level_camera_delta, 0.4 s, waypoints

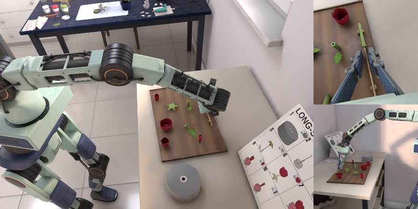R 164 786 708, 0 79 61, 99 -11 14, 16. Base. Camera 1629, -6 73 68, 100 8 0

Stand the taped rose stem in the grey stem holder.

R500506502500500500500 B500500500
